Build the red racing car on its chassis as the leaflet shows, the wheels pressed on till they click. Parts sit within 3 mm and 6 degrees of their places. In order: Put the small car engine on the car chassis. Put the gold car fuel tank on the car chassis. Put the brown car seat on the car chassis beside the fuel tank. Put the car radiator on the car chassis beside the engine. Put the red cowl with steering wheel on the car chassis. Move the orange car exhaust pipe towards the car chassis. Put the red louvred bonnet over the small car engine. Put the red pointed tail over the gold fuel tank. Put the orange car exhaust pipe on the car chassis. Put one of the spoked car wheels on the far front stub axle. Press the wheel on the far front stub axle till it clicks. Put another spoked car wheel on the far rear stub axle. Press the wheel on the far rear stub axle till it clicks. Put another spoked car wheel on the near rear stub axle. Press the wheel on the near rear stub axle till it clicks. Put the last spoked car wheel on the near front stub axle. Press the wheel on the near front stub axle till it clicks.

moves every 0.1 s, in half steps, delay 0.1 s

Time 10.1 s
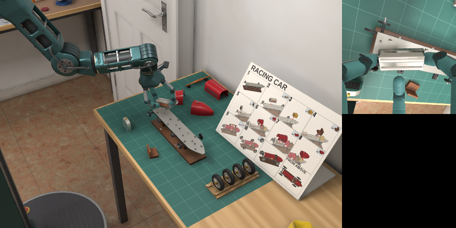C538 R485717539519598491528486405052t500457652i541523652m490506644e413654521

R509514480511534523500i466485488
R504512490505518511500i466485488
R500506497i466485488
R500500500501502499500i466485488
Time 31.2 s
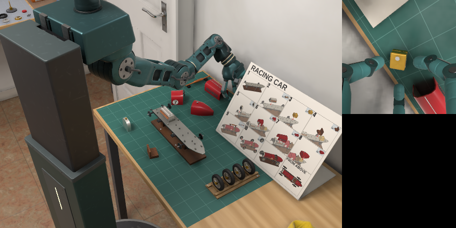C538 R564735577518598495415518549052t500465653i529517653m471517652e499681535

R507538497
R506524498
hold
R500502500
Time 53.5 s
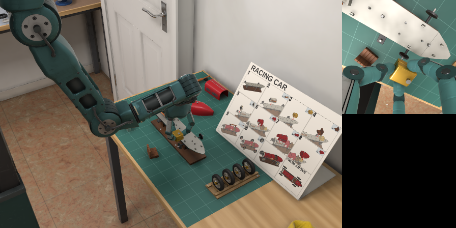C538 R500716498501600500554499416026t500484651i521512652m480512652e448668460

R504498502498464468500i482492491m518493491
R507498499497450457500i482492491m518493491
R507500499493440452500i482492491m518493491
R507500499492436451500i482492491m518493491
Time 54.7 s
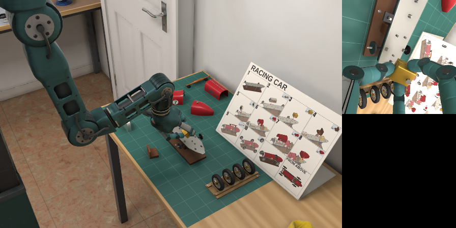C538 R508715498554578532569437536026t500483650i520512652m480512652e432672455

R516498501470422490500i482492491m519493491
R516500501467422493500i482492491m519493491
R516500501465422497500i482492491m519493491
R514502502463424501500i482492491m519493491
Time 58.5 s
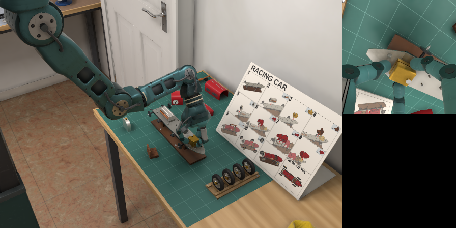C538 R516725498499600503446497584041t500475651i526515652m474515652e454663473

hold
R497492500
R496478501500498500500
R483464501501486502500t500505500i496498500m504498500
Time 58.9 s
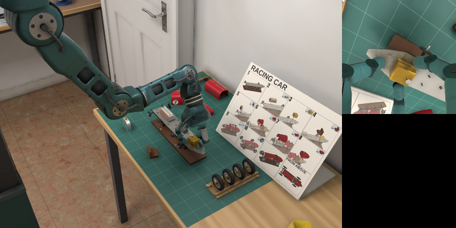C538 R516725498499600503446497584050t500467652i529517652m471517652e454663473

R466454501502468503500
R441462502504446505500t500505500i496498500m504498500
R418484505504428505500t500505500i496498500m504498500
R404508506502414503500i496498500m504498500
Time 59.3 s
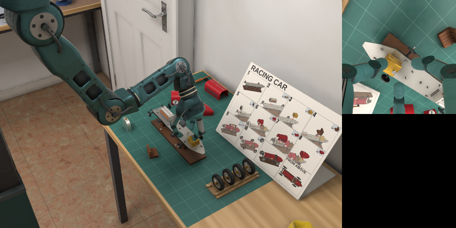C538 R509716499496600504429494570042t500472652i526515652m474515652e447666469

R396526507502410499500i496498500m504498500
R398536506502412496500t500503499i495497499m505497499
R401544506499414493500t500501500i499499500m501499500
R415540505501428492500
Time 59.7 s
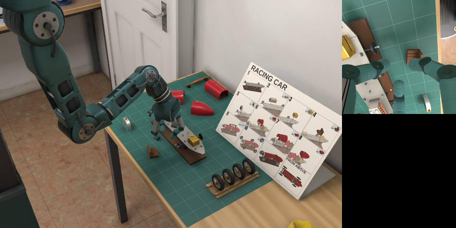C538 R488720500494600501401494514033t500476652i522512652m478512652e428672456

R435532505502448493500t500499501
R462520504502468496500
hold
R498502501
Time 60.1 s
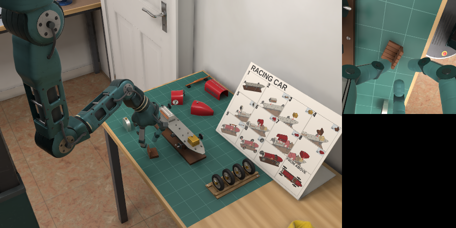C538 R474727501500600500404500473032t500476653i521512652m479512652e417673444

hold
hold
R502512499
R502524499
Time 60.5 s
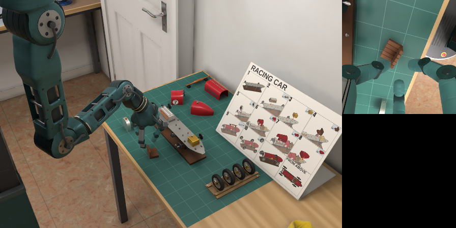C538 R474727501500600500404500472033t500476653i521512652m479512652e417673444

R500536500
R500542500
R500536500499500498500
R501524502
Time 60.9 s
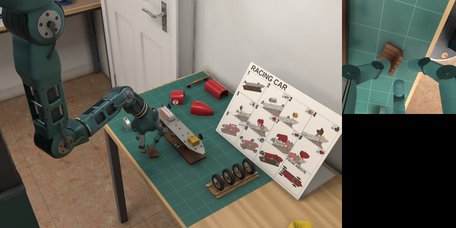C538 R474734501499600500404499472033t500476653i521512652m479512652e417673444

R501512502
hold
hold
hold
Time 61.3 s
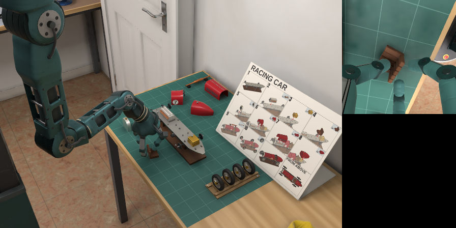C538 R474738501500600500404500472033t500476653i521512652m479512652e417673444

Rt500506499i496498500m504498500
hold
Rt500506500m504498500
Rt500504500i496498500m504498500
Rt500504500i496498500m504498500
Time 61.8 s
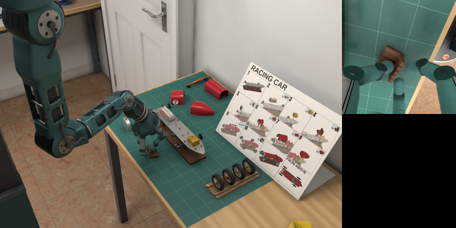C538 R474738501500600500404500472023t500482652i518510652m482510652e417673444

Rt500505500i496498500m504498500
Rt500504500i496498500m504498500
Rt500504500i496498500m504498500
Rt500499500i496498500m504497500
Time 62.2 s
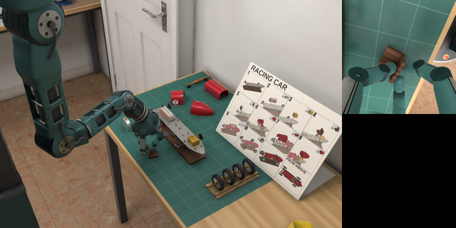C538 R474738501500600500404500472014t500486653i514508653m486508653e417673444

Rt500499500i495497500m500500499
Ri495497500
Ri495497500m499501500
Rt500505498i496498497m505497498
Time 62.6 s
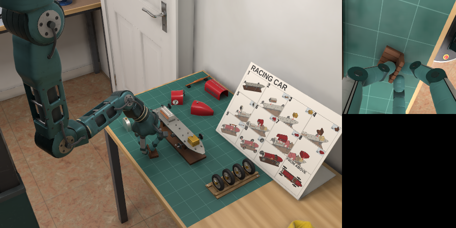C538 R474738501500600500404500472012t500485653i510506653m487507652e417673444

Rt500509496i492496494m510494496
Rt500512494i490494492m514492493
Rm510494495
R500494500i492495495m507495496
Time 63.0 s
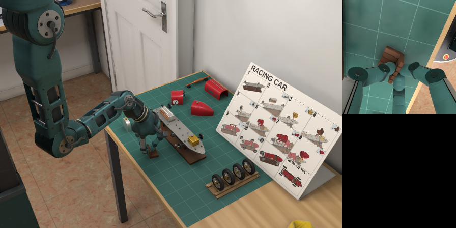C538 R474738501500600500404500472005t500486652i507504651m492505651e417673444

R499484498i493495496
R499476498i493495496m506495496
R500474500i494494496m506495496
R500480500i494494496m506495497
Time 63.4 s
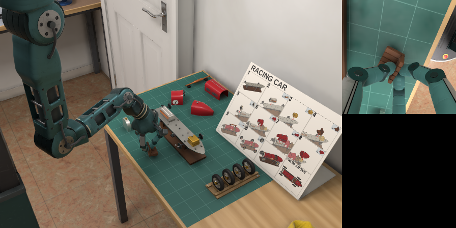C538 R474734501500600500404500472005t500486652i507504651m492505651e417673444

R500490500i494494496m506495497
Ri494493496m506495497
Ri495493496m506494496
Ri495493496m505494496
R500492500i495492496m505494496
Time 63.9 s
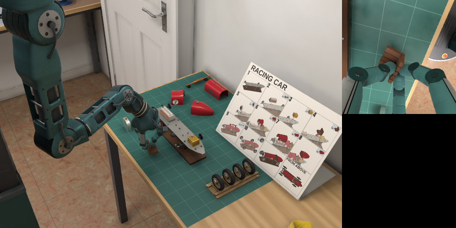C538 R474732501500600500404500472005t500486652i507504651m492505651e417673444

R500478500501502502500i495492496m505494496
R503462500504506502500i496492496m505494496
R506448501508512507500i496492496m505493496
R512448499518526514500i496492496m504493496
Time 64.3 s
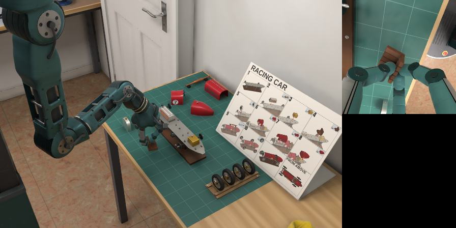C538 R474726501499600502403499475005t500486652i507504651m492505651e417673444

R519460498528542524500i496492496m504493496
R523474497536556530500i496492496m504493496
R524480499541564534500i497491496m504493497
R523484497540568535500t500512494i497491496m504493497
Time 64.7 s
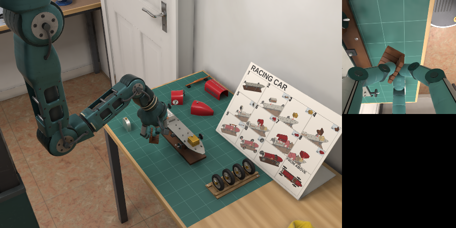C538 R478719502486595527402483506005t500486652i507504651m492505651e418673446

R523486497538570536500i497491496m503493497
R524488499535572536500i497492497m503493497
R524488499533572536500i497492497m503493497
R523486500531574537500i497492497m503493497
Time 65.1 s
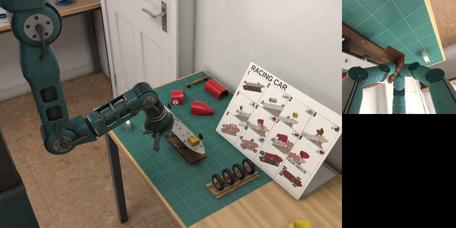C538 R483715502486579560424452544005t500486652i507504651m492505651e419673448

R520488500528574536500i497492497m503492497
R520490500527576538500i497492497m503492497
R521492501525576539500i497492497m503492497
R522494503522576538500i497492497m503492497
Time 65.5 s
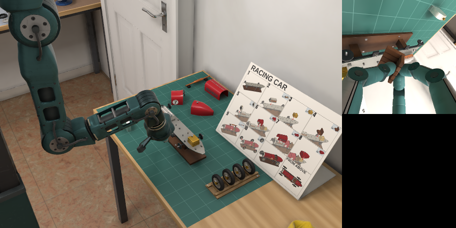C538 R488712503506562578472426561005t500486652i508504651m492505651e418673448

R522496503519576541500i497492497m502492497
R521496504517576542500i497492497m502492497
R522496506515576542500i497492497m502492497
R522494506513578543500i497492497m502492497
